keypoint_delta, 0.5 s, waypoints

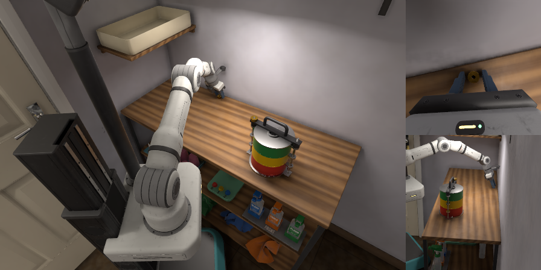R 44 791 1148, 29 92 28, 69 0 -72, 40. Base. Camera 810, -5 70 72, 100 7 0

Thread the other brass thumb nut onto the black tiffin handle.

R500500500519500481482500520 B500500500
